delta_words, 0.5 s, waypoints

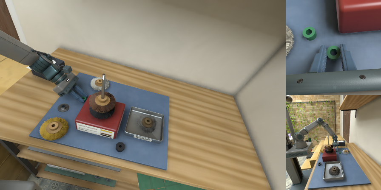R -170 574 492, 73 67 -12, -16 0 -99, 25. Camera 605, 16 70 70, 98 -22 0

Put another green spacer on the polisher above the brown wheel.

R up 16 tipaway 0 close 25
